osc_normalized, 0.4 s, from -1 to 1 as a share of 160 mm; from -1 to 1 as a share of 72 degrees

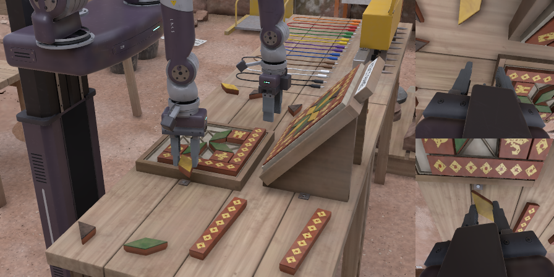R 343 -175 83, -1 -2 -100, 97 24 -1, 33. L 442 175 67, 0 0 -100, -5 -100 0, 50. Base. Camera 847 -1184 711, -36 81 -45, 92 39 -3

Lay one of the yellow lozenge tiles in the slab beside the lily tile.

[0.001, 0.596, -0.011, 0.000, -0.001, -0.135, 0.51, 0.480, 0.228, -0.057, -0.002, -0.001, -0.063, -0.07, 0.000, 0.000, 0.000]
